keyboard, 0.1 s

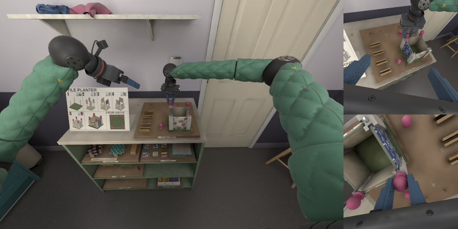R -7 440 716, 0 100 0, -96 0 26, 26. L -193 211 498, 42 66 62, 84 -2 -54, 110. Base. Camera 622, 0 61 79, 100 0 0

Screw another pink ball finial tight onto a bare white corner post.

R> f2 x26
